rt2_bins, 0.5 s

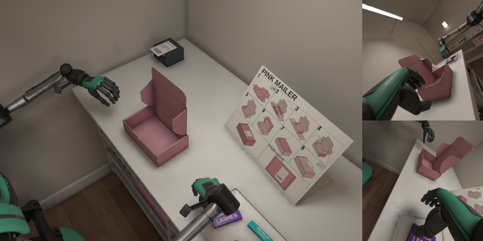R 597 -343 883, 0 -1 -100, 30 96 -1, 66, tips 15 6 124, 21 87 126, 4 88 125, -13 88 122, -27 89 109. L 581 226 907, 29 -63 -72, -31 65 -69, 41, tips 15 -19 125, 21 -75 126, 4 -75 125, -12 -76 122, -28 -78 109. Base. Camera 271 -696 1820, 39 54 -75, 80 -61 -2

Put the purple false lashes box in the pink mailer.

0 128 128 128 128 128 128 79 128 128 128 128 128 128 128 128 128 128 128 128 128 128 128 105 148 129 128 127 129 144 128 128 128 128 128 128 128 128 128 128 128 128 128 128 128 149 111 126
